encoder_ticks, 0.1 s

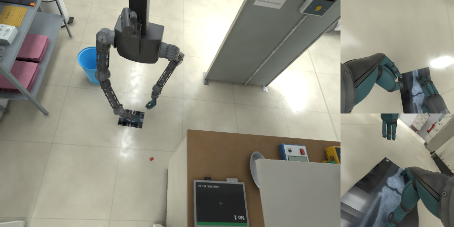R joints 23 8 -70 44 87 -34 -90, 346 8 -1, 0 2 -100, -5 100 2, 96, tips 15 -34 109, 21 124 112, 4 128 111, -12 124 110. L joints -43 15 -19 101 -9 -27 147, 218 139 90, 59 -66 -47, 1 -58 81, 16, tips 15 -31 124, 21 -62 126, 4 -63 125, -13 -62 122. Torso joints 20. Base. Camera 1106 244 1910, -43 6 -90, -16 98 15
2313,2142,1250,2548,3043,1659,1029,96,15,-34,109,21,124,112,4,128,111,-12,124,110,1557,2215,1828,3202,1940,1741,3724,16,15,-31,124,21,-62,126,4,-63,125,-13,-62,122,20,0,0,2048

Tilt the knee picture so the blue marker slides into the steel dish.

2311,2144,1247,2550,3037,1661,1037,96,15,-23,116,21,117,117,4,115,120,-12,119,114,1556,2214,1828,3203,1939,1741,3724,16,15,-31,124,21,-62,126,4,-62,125,-13,-62,122,20,0,0,2048
